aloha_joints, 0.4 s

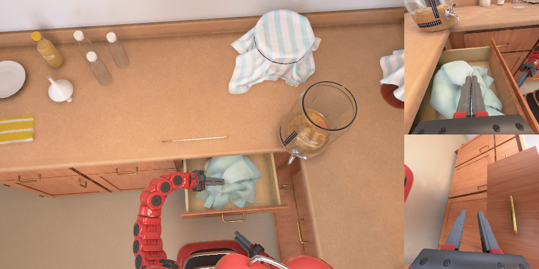R joints 21 -11 12 17 118 -20 -26, 262 -109 688, 68 57 -46, 56 0 83, 28. L joints -11 3 18 23 91 -29 107, 483 -44 903, 0 -84 -55, -100 -1 1, 2. Torso joints 780. Camera 230 54 2251, 33 -2 -94, -7 -100 0
[-0.188, 0.060, 0.313, 0.401, 1.590, -0.504, 1.868, 0.03, 0.358, -0.190, 0.211, 0.292, 2.054, -0.350, -0.462, 0.35, 0.780]

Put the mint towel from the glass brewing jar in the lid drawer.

[-0.333, 0.053, 0.278, 0.332, 1.432, -0.450, 1.688, 0.00, 0.358, -0.190, 0.211, 0.292, 2.054, -0.351, -0.462, 0.35, 0.780]
